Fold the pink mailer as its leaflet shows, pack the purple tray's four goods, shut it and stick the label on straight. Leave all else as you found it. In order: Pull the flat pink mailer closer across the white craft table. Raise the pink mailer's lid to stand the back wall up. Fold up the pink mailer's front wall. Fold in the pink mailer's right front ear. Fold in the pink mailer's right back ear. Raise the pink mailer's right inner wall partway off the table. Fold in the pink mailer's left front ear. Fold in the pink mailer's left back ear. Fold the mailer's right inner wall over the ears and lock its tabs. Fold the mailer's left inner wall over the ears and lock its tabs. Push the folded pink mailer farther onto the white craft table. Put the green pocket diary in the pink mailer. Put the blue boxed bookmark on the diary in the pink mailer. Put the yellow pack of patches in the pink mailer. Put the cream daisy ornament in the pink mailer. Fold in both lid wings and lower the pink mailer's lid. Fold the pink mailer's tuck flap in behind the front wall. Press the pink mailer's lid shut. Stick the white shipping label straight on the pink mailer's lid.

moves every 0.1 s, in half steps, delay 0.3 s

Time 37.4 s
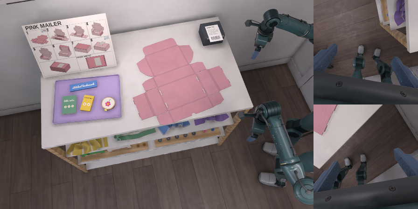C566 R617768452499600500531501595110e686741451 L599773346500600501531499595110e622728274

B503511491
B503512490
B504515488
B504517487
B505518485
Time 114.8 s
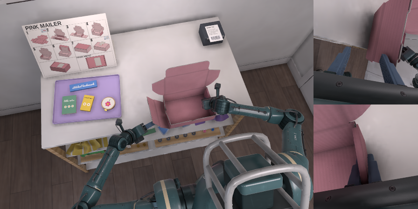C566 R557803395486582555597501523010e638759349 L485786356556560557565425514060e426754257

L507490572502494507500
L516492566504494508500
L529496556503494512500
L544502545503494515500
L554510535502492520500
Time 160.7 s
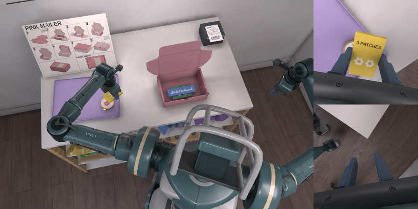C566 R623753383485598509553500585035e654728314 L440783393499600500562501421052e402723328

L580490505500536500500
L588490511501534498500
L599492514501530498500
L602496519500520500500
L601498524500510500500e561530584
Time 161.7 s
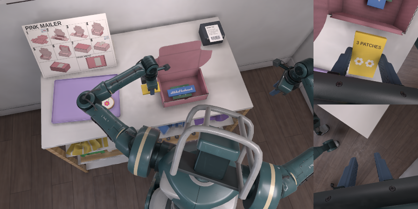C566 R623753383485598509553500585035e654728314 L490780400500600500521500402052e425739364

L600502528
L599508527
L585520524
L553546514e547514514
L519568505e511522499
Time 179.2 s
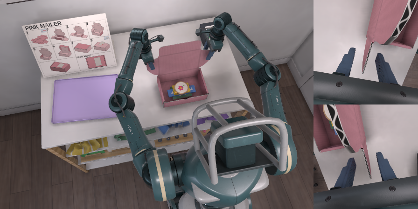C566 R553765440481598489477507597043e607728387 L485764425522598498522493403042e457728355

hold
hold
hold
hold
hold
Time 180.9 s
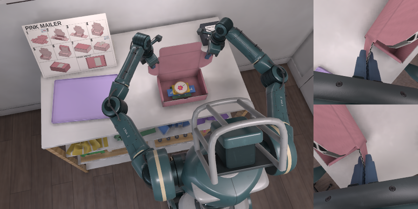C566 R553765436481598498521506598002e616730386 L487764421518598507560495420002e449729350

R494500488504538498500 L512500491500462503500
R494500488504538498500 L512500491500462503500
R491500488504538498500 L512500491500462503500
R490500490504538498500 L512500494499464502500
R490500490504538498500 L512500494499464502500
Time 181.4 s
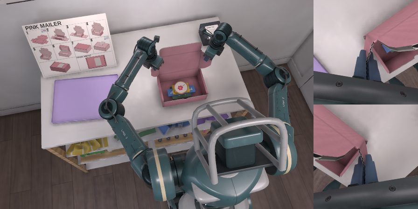C566 R552765432483598507554503584002e619732386 L489764419512598514585497447002e446731348

R490500490504538498500e497494500 L515500494500462503500e505494504
R489500491506538499500 L515502494500462503500e506492505
R489500491506538499500 L515500494502464501500
R486500492506538499500 L515500497502464501500
R486500492506538499500 L515500497502462501500
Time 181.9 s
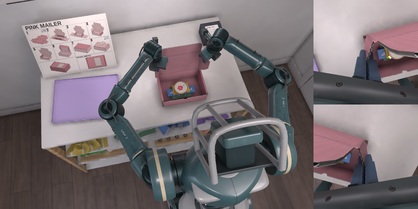C566 R550765430488598514580502559002e618732386 L492764417505598519598499480002e446730348

R486500492506536499500 L517502498502464501500
R486500492507534501500 L517502498502466501500
R490504487513530503500 L517504491509472502500
R492506481522524505500 L516508482519478505500
R497510475531512506500 L515514474528488507500
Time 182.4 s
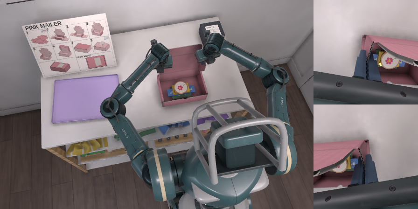C566 R548765428494598520596501527002e616732386 L495764417497597522599500516002e449730350

R499514472536502506500e537510491 L512518471532498508500
R501518470539498505500 L511522470534502509500
R502520471541498507500 L511522470535502510500
R503522474541498507500 L511524473534502512500
R501522476539498505500 L510526475534502512500e484518482
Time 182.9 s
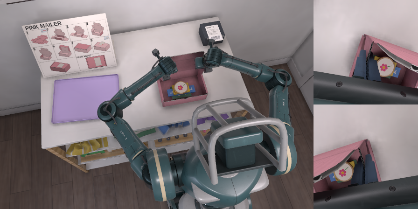C566 R548768422492590543599503512002e624736384 L498767411489589544595497530002e442735344

R501524476541498507500 L510528477534502512500
R501526476541498507500 L510530477534502512500
R499528479541498507500 L509532479534502512500
R499528482541498507500 L509532482534502512500
R498530483541498507500 L508532483534502512500
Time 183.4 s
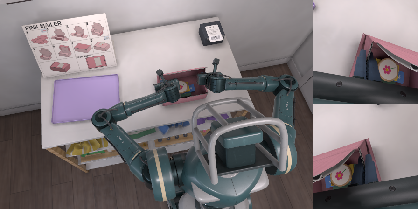C566 R549774415487569571599506513002e631744380 L499773404483567572596494529002e437742339

R498528483538500507500 L508530486533502510500
R496518489525500504500 L507520491518502506500
L505510497505500504500
R496500499 L507502501e505496509
Le507494511
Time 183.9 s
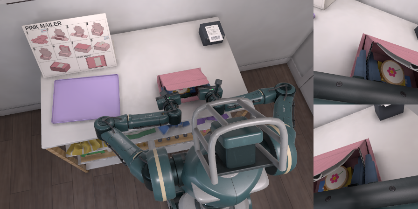C566 R550782410483542589599508515002e632754377 L500781400479540589596491526002e438752335

hold
L504502501498502503522
hold
hold
hold
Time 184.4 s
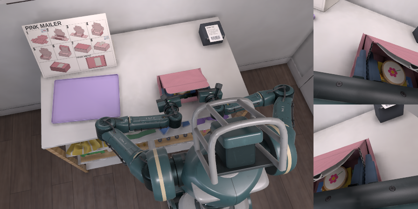C566 R550783410483540590599508515002e632754377 L500781400479538590596491526002e438751336

L500500500
Le503528487
Le504556472
Le508568463
L500500500e511566463
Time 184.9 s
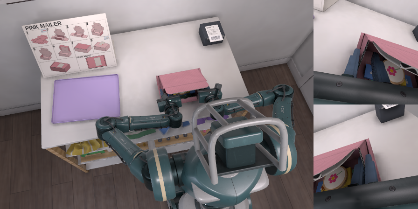C566 R550782410482540590598508516002e632754377 L501782400479539590596493526024e438753335

Le517566462
Le523566462
L503500500e527562460
Le532562459
Le535560459
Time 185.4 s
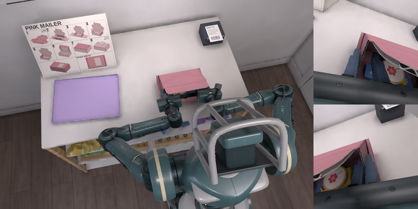C566 R550782410483540590598507516002e632754377 L500782400479539589596493526024e442771325

Le542560457
Le546556457
Le552554457
Le560552456
Le566548455
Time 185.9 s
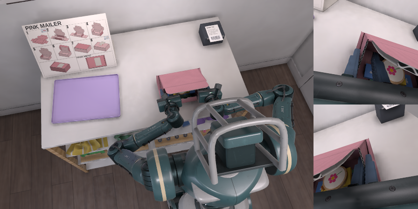C566 R550782410483540590598507516002e632754377 L501782400479539590596492526024e452787314

Le572544457
Le577538457
Le583532459
Le587526461
L505496491499506502500e568518462
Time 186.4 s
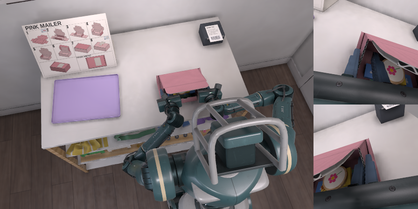C566 R550782410483540590598507516002e632754377 L500782400479539590596492526024e470799302

L511486470500516500500e517508462
L510480455500528500500e460498461
L499482456500540500500e414486460
L485488468500548500500e380468462
L470494479498554499500e346442463
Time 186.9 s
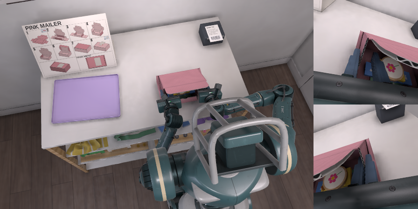C566 R550782410482540590598508516002e632754377 L501780396486539591598493518024e478803291

L463498486495556493500
L467498490487550484500
L475494493479542475500e368382500
L485492496468528467500e404400519
L495494496460518461500
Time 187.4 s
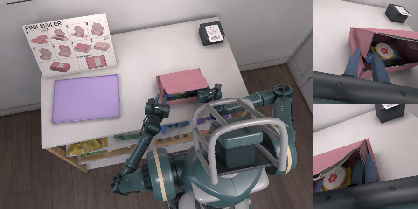C566 R550782410483540590598507516002e632754377 L495778388529541586596490473024e441786283

L504494495457514458500
L505490497455512460500
L507488495454512459500
L508488496454512459500
L507488495455512460500
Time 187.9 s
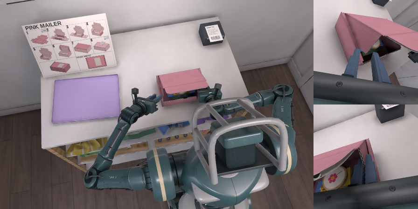C566 R550782410483540590599507516002e631754377 L493776387561550562578450463024e428770290

L505486497455512460500
L505484497455512460500
L505484497455510460500
L504482498455510460500
L504482498457512461500
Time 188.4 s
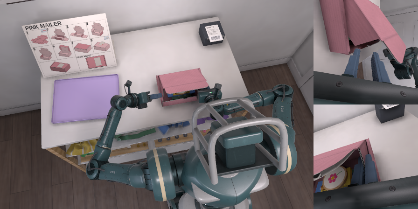C566 R550782410483540590599507516002e631754377 L494772386584543533549414486024e431772300

L503482500455512460500
L501482498457512461500
L500480500457510461500
L502478501457510461500e530522521
L512480501460510463500e532524518
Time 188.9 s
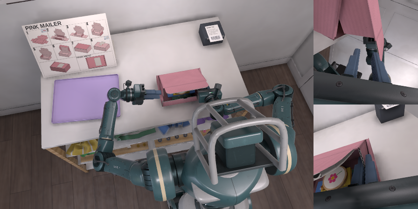C566 R550782410483540590599507516002e631754377 L495767386598517510514404523024e436776308

L522482502466508468500e529522512
L532486502481506482500
L540490501494502495500
L546492500
L541496499
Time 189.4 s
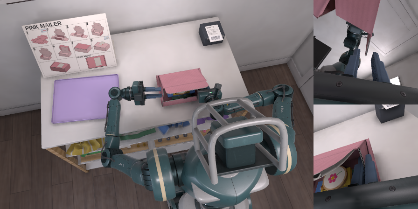C566 R550782410483540590599507516002e631754377 L498762386599486500489417555024e443781312

L526498500
hold
hold
hold
hold
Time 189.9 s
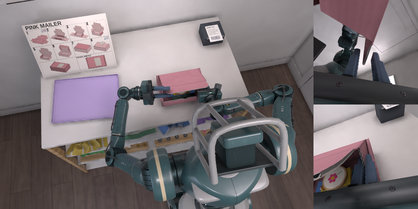C566 R550782410483540590599507516002e631754377 L507760386599486499489418556024e445783313

L500500500500500500476
hold
hold
hold
hold
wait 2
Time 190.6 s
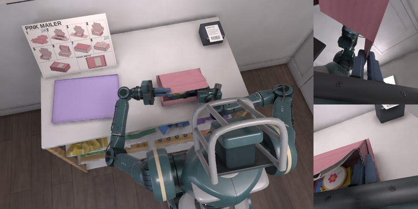C566 R550782410483540590599507516002e631754377 L507761386599486499488418556003e445783313

hold
R500500500502500501518
hold
hold
hold
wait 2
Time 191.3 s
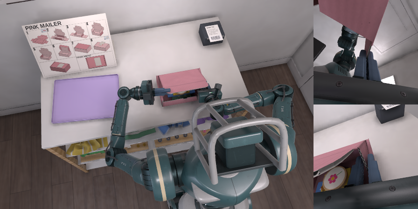C566 R550782410483539590598507516019e632754377 L507760386599486500488418556002e445783313

R503494487501492498500
R507484465501480498500e535480492
R516480457500468500500e567466479
R523482467500458500500e598454460
R532490485500450497500
R537498501498446496500
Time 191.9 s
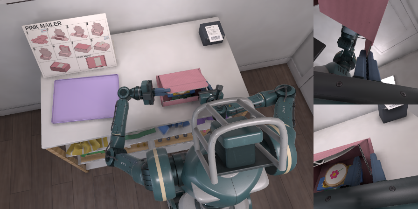C566 R551780405474539588596507526020e639750375 L507760386599486500488418556002e445783313

R537502511496446492500
R532504518493448487500
R525504520491452483500
R514500521490460480500
R505498522490468477500e485422519 Le500500500
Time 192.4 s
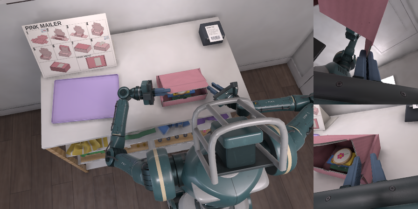C566 R559779403439543567575505566020e666734355 L507760386599486500488418556002e445783313

R501500518490474477500e468404534
R504500518491476475500e456392534
R505500517493480479500e449398529
R505498517495486483500e454422520
R504498514494488485500e466454514
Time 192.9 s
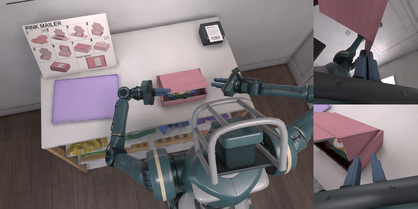C566 R562778409430559541551501586020e661713359 L507760386599486500488418556002e445783313

R501500511494488485500e484490510 L500500500
R500498510494486488500
R500500510494486488500
R499500517493480479500e485522522
R496500528492470465500e463522540
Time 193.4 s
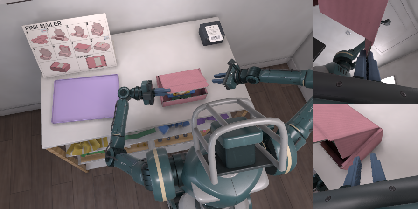C566 R563778413435570529539498592020e655704363 L507760386599486500488418556002e445783313

R492500532491464457500e436506552
R484502533492460453500e406486558
R475504531496460451500
R471508531498462450500
R469516524500468454500
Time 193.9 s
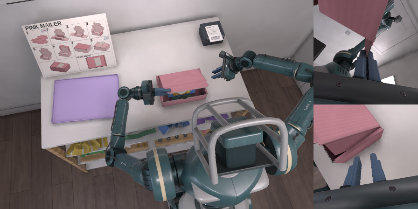C566 R562778420452587509514498599020e642706374 L507760386599486500488418556002e445783313

R464526517503474461500
R469534511505482471500
R481536505504492485500e450508509
R492534504502496494500
R497530500
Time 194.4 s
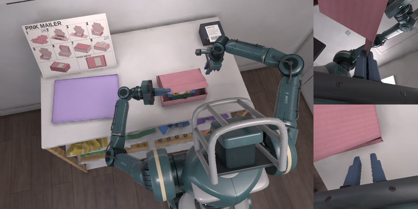C566 R553783426490599498482500598020e613705384 L507760386599486499488418556002e445783313

R500522500
R500512500
hold
hold
L500508497516500502500
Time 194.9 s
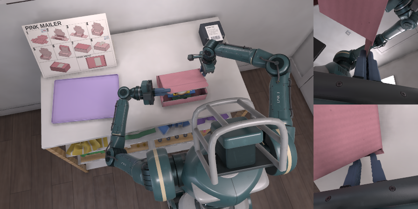C566 R551789427495600499479500598020e609707385 L507760386599486500488418556002e445783313

L501516496531500506500
L501518496537500508500
L501520496537502508500
L500520497537502508500
L500520500539500508500
L500518503539500508500
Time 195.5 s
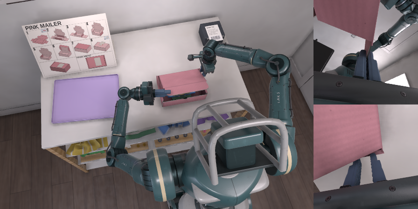C566 R551789427495600499479500598020e609707385 L508763384599490497492407537002e447783313

L499518504538500510500
L501518506538500510500
L499516507538500510500
L500516510541500509500
L500516510541498509500
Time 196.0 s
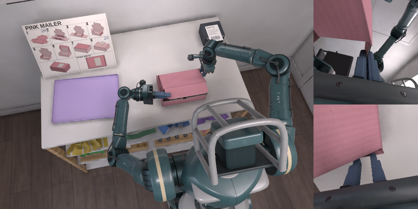C566 R551789427495600499479500598020e609707385 L507768384600499494499400503002e448784314

L501516511538498510500
L501514511538498510500
L501514511538498510500
L500516513538498510500
L500514513538498510500
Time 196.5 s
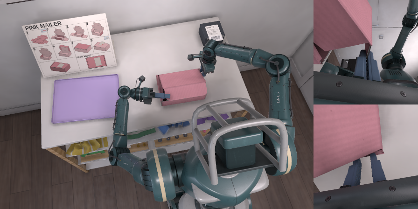C566 R551789427495600499479500598020e609707385 L507772385600508495506405468002e449785314

L500514513538498510500
L500514513538498510500
L500514513538498510500
L500512513538498510500
L500514513540498511500
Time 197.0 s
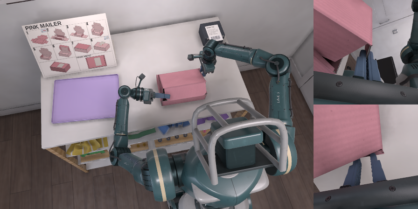C566 R551789427495600499479500598020e609707385 L507775387599516500512423437002e450785314

L500514513540498511500e496500492
L500514513537498511500e496502492
L500518510535498510500
L500518510535498510500
L499518507532498508500
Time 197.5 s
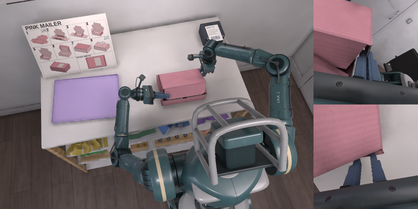C566 R551789427495600499479500598020e609707385 L506778389597522507517451415002e450786313

L499520504526496505500
L500522503520496503500
L503524500516498505500
L504522501
L504522501507496508500
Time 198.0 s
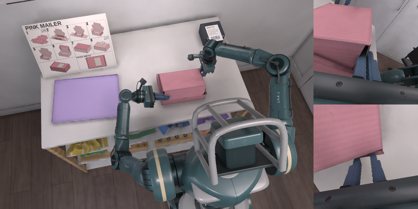C566 R551789427495600499479500598020e609707385 L506783390596523513519473406002e452789310

hold
hold
R501524498 L503516502503498505500
R501530498 L502510501502498504500
R502530497 L500504500502500501500
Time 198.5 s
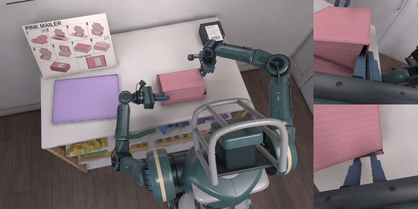C566 R551788427494600500479499598020e609707385 L506783389596523513519477405003e452789309

R504530498 L500500500
hold
hold
L499498502
hold
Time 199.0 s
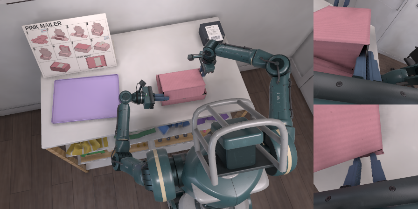C566 R551789427494600499479499598020e610708385 L506783389597522513518475405003e452789309

L499500502504500501514
L499500502504500501505
L499500502502500501500
L496502505492500501500
L490502503484502500500
L485502503482504501500
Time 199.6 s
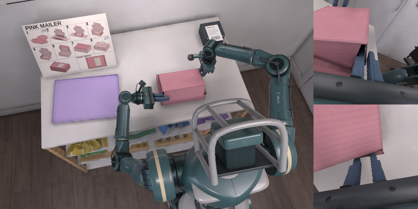C566 R551789427494600500479499598020e609708385 L506783389597523513518476405008e452789309

L483502502482502501500
L488504503487500500500
hold
hold
hold
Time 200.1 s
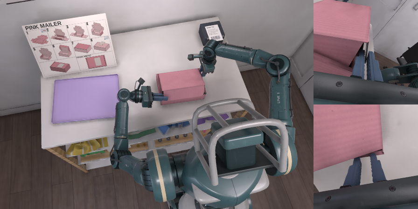C566 R551789427494600500479499598020e610708385 L504783388597524507516463408006e450787312

L498502503500500500494
hold
hold
L499500502
hold
hold
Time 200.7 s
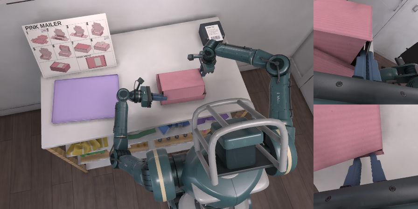C566 R550789427494600499479499598020e610708385 L503783389597524506515462409002e450787312

L497492508504500501500
L496486512509500502500
L496494515518500504500
L497504513525500504500
L498506509518500504500
L498504506
hold
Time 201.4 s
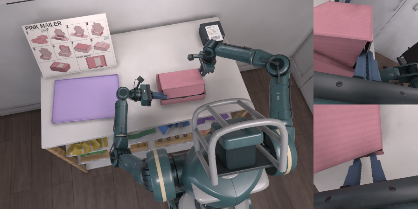C566 R550789427494600499479499598020e610708385 L503782391597524508516470406002e451786313

hold
L498508503508498503500
L499514502513500503500
L499518502512500501500
L499516502509500502500
L499510502
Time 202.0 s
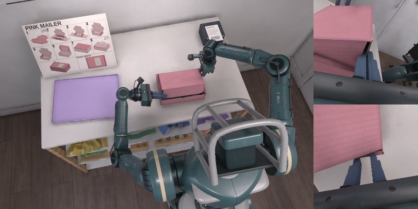C566 R550789427494600499479499598020e610708385 L503783391596525510516477404002e451787312

hold
hold
R505490497500504497500
R503452492500508497500
R487424484502508497500
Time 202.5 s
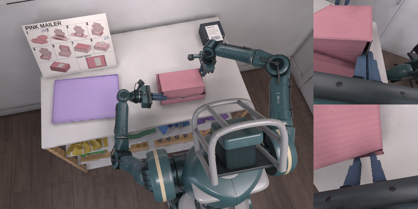C566 R550789427494600499479499598020e610708385 L503785391596525511516482403002e451788311

R471428469501506496500
R449456455501502496500
R435478444501500496500e453472491
R435494444502500494500e445478492
R443504450e451488494
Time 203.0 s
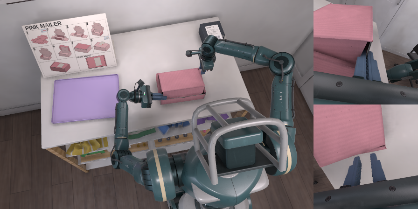C566 R545775420497600500484500599020e608700383 L503785391596525511516482403002e451788311

R465516470500500497500
R487526490
R498520499
hold
hold
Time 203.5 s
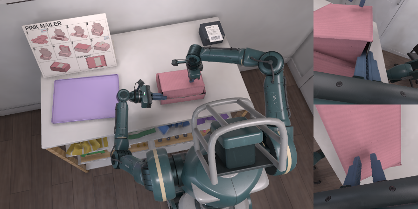C566 R533776410501600500484500599020e597698382 L503785391596525511516482403002e451788311

L500500500502500501514
L500500500502500501507
hold
hold
L496500499
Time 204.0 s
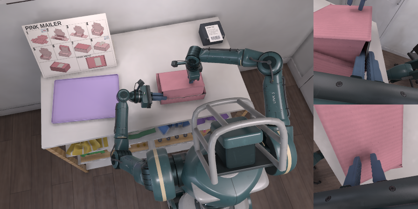C566 R533777410500600500484500599020e597698382 L503785391596525511516482403007e451788311

L471494498
L447484496500498503500
L434474506502498514500
L437468519503500525500
L445466531502498532500
